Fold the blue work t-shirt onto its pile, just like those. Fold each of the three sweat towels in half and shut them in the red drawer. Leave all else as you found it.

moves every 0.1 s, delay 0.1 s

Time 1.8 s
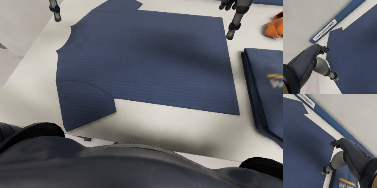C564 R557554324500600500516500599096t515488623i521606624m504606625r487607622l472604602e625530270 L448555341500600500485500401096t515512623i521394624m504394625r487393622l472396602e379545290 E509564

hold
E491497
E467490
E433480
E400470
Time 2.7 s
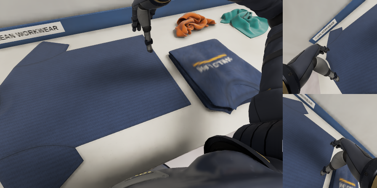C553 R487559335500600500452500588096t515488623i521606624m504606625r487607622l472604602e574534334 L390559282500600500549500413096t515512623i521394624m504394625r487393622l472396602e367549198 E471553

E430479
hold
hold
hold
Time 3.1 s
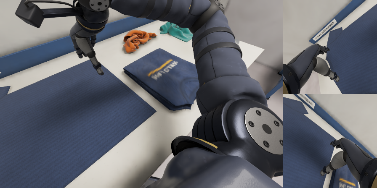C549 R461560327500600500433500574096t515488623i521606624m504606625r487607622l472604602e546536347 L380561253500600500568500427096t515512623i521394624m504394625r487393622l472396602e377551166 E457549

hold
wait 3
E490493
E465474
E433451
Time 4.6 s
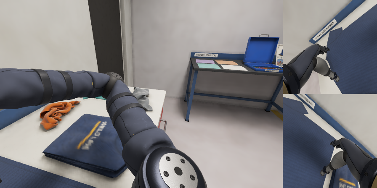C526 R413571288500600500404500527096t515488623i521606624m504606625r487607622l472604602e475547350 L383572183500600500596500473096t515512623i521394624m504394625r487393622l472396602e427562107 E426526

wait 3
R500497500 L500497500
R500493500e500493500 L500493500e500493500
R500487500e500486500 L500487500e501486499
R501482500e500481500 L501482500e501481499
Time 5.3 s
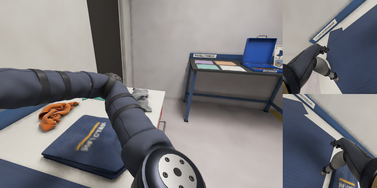C526 R413571288500600500404500527096t515488623i521606624m504606625r487607622l472604602e475546349 L383572182500600500596500474096t515512623i521394624m504394625r487393622l472396602e427561107 E425526

R501478500e500479500 L501478500e500479500
R500474500e500477499 L500474500e498478502
R500476500e499479499 L500476500e498480502
R500480500e499480500 L500480500e499480500
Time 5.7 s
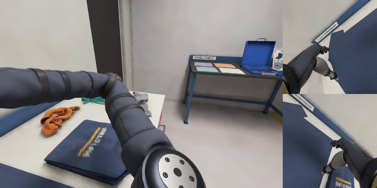C526 R413569288500600500404500527096t515488623i521606624m504606625r487607622l472604602e474545349 L383570182500600500596500474096t515512623i521394624m504394625r487393622l472396602e426560108 E425526

R500479500e500479500 L500479500e500478500
R500480500e500480500 L500480500e500480500
R500480500e500480500 L500480500e500481500
R500481500e500480500 L500481500e501480500
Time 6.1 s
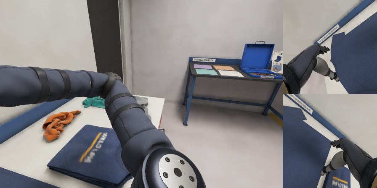C526 R413569288500600500404500527096t515488623i521606624m504606625r487607622l472604602e474545349 L383570182500600500596500474096t515512623i521394624m504394625r487393622l472396602e426560108 E425526

R500480500e500480500 L500480500e500480500
R500481500e500481500 L501481500e500481500
R500480500e500481500 L501480500e500481500
R500481500e500481500 L500481500e500481500
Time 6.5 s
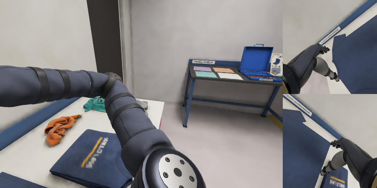C526 R413569288500600500404500527096t515488623i521606624m504606625r487607622l472604602e474546349 L383570182500600500596500474096t515512623i521394624m504394625r487393622l472396602e426561108 E425526

R500481500e500481500 L500481500e500481500
R500481500e500481500 L500481500e500481500
R501481500e500481500 L500482500e500481500
R501481500e500481500 L500482500e501480499
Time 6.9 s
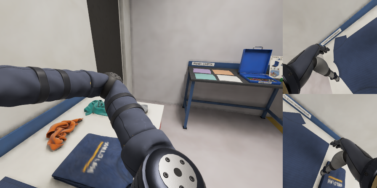C526 R413569288500600500404500527096t515488623i521606624m504606625r487607622l472604602e474545349 L383570182500600500596500474096t515512623i521394624m504394625r487393622l472396602e426560108 E425526

R500481500e500481500 L500481500e500480500
R500481500e500481500 L500480500e500481500
R500482500e500481500 L500482500e500482500
R500486500e501483501 L500486500e502483498
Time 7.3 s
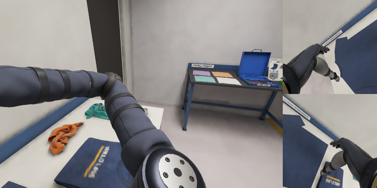C526 R413569288500600500404500527096t515488623i521606624m504606625r487607622l472604602e474545349 L383570182500600500596500474096t515512623i521394624m504394625r487393622l472396602e426560108 E425526

R500492500e501488501 L501491500e502487498
hold
hold
hold
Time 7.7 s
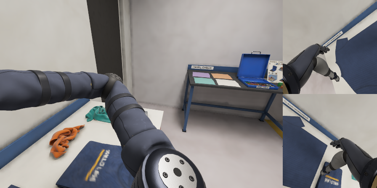C526 R413571288500600500404500527096t515488623i521606624m504606625r487607622l472604602e474547350 L383572182500600500596500473096t515512623i521394624m504394625r487393622l472396602e427562107 E425526

L499499500
hold
E503503
E519521
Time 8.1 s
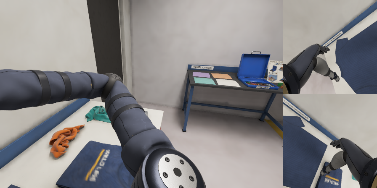C526 R413571288500600500404500527096t515488623i521606624m504606625r487607622l472604602e475547350 L383572183500600500596500473096t515512623i521394624m504394625r487393622l472396602e426562108 E426526

R500499500 E543549
E565574
E572582
E559568
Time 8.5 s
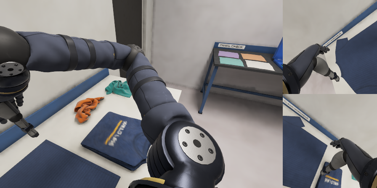C541 R430564308500600500412500548096t515488623i521606624m504606625r487607622l472604602e504540353 L377565211500600500588500452096t515512623i521394624m504394625r487393622l472396602e403554128 E439541

hold
hold
hold
hold
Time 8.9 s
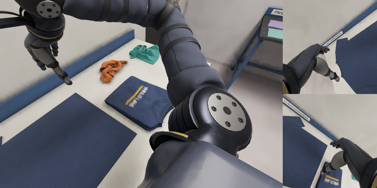C549 R441560317500600500419500558096t515488623i521606624m504606625r487607622l472604602e520536353 L377561228500600500582500442096t515512623i521394624m504394625r487393622l472396602e392551142 E445549

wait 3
E506501
E527505
E559512
E593520
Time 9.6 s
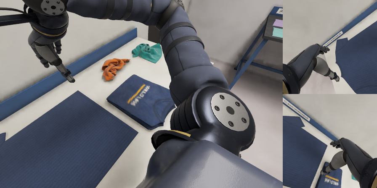C550 R447560321500600500423500563096t515488623i521606624m504606625r487607622l472604602e528536352 L377561235500600500578500437096t515512623i521394624m504394625r487393622l472396602e387550149 E449549

E619525
E633528
E632528
E617525
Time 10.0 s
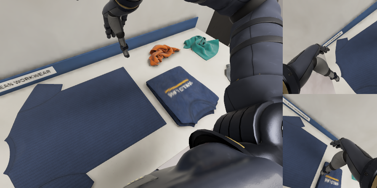C555 R492558336500600500456500590096t515488623i521606624m504606625r487607622l472604602e578533331 L393558287500600500545500410096t515512623i521394624m504394625r487393622l472396602e366548205 E474555

E588519
E552511
hold
hold
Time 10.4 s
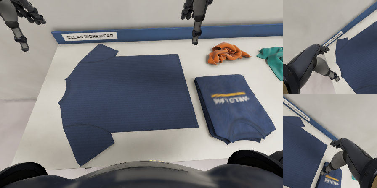C560 R540555331500600500499500600096t515488623i521606624m504606625r487607622l472604602e616531289 L430556329500600500502500400096t515512623i521394624m504394625r487393622l472396602e370546266 E499560

hold
hold
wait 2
R500499500 L500499500
R500494500e500495500 L500494500e500494500
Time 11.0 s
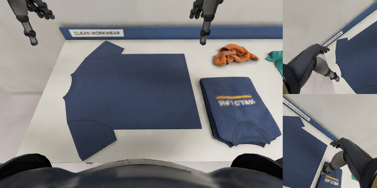C560 R541555330500600500500500600096t515488623i521606624m504606625r487607622l472604602e617531287 L431556331500600500500500400096t515512623i521394624m504394625r487393622l472396602e371546269 E500560

R500486500e500487500 L500486500e500487501
R500479499e500481500 L500479499e501481501
R500477499e499480500 L500477499e501480502
R500481500e500483500 L500481499e501483501
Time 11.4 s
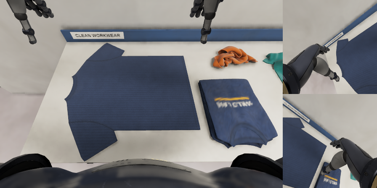C560 R541553330500600500500500600096t515488623i521606624m504606625r487607622l472604602e617530287 L431554331500600500500500400096t515512623i521394624m504394625r487393622l472396602e371545269 E500560

R500484500e500485500 L500484500e500485501
R500486500e501486500 L500487500e500486500
R500492500e502488500 L500492500e498487497
hold
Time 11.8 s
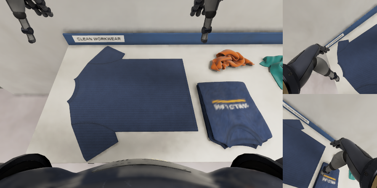C560 R541555330500600500500500600096t515488623i521606624m504606625r487607622l472604602e617531287 L431556330500600500500500400096t515512623i521394624m504394625r487393622l472396602e371546269 E500560

hold
hold
hold
R502506498500498500500r500499500 L501506499500502500500r500501500
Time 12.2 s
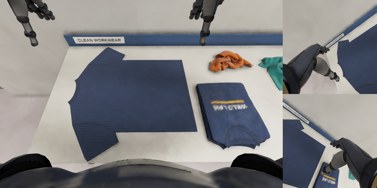C560 R541556330500600500500500600096t515488623i521606624m504606625r487607622l472604602e617532287 L431557330500600500500500400096t515512623i521394624m504394625r487393622l472396602e371546268 E500560

R504515496500495500500r500498500l500499501 L502515496500505500500r500502500l500501501
R506526493500492500500t500507502i500497501m500498500 L504526493500508500500t500493502i500503501m500502500r500502500
R508535491500489500500t500503501m500497500r500497500l500498501 L505534491500511500500t500497501m500503500r500503500l500502501
R509541489500487500500t500507502i500496501l500498501 L505540489500513500500t500493502i500504501l500502501
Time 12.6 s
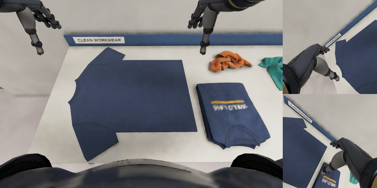C560 R544566327500600500489500599096t515492624i521604625m504605625r488604622l472603603e623539282 L433567328500600499489499401096t515508624i521396625m504395625r488396622l472397603e368550262 E500560

R510543488500487500500t500518503i500489502m500493500r500496500l500497502 L505542488500513500500t500482503i500510502m500507500r500504500l500503502
R510543488500486500500t500502500i500498500m500499500 L505543486500514500500t500498500i500502500m500501500
R509542488500486501500t500508501i500496501m500497500r500496500l500497502 L505542485501514499500t500492501i500505501m500503500r500504500l500503502
R509541488500486501500t500493498i500502499m500498500l500499500 L505540484500514499500t500507498i500499499m500502500l500501500
